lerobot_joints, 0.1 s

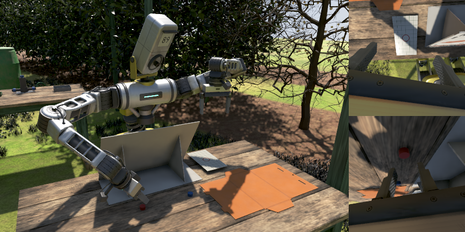R joints 92 54 -114 87 -49 61 -89, 446 -211 53, -14 56 -82, -97 -24 0, 40. L joints 130 56 -102 121 120 -98 44, 330 210 291, 0 0 -100, -34 -94 0, 110. Torso joints 385. Base. Camera 1220 -534 647, -81 49 -32, 51 86 1
{"right_j1.pos": 91.6, "right_j2.pos": 54.1, "right_j3.pos": -114.4, "right_j4.pos": 87.2, "right_j5.pos": -49.0, "right_j6.pos": 60.7, "right_j7.pos": -88.9, "right_grip.pos": 37, "left_j1.pos": 129.7, "left_j2.pos": 56.5, "left_j3.pos": -101.5, "left_j4.pos": 121.0, "left_j5.pos": 120.0, "left_j6.pos": -97.6, "left_j7.pos": 44.4, "left_grip.pos": 100, "t1.pos": 384.8, "forward.pos": 0.0, "left.pos": 0.0, "turn_left.pos": 0.0}

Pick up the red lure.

{"right_j1.pos": 88.3, "right_j2.pos": 52.8, "right_j3.pos": -114.2, "right_j4.pos": 85.2, "right_j5.pos": -49.2, "right_j6.pos": 58.7, "right_j7.pos": -90.9, "right_grip.pos": 37, "left_j1.pos": 129.7, "left_j2.pos": 56.5, "left_j3.pos": -101.5, "left_j4.pos": 121.0, "left_j5.pos": 119.9, "left_j6.pos": -97.6, "left_j7.pos": 44.4, "left_grip.pos": 100, "t1.pos": 384.9, "forward.pos": 0.0, "left.pos": 0.1, "turn_left.pos": 0.0}
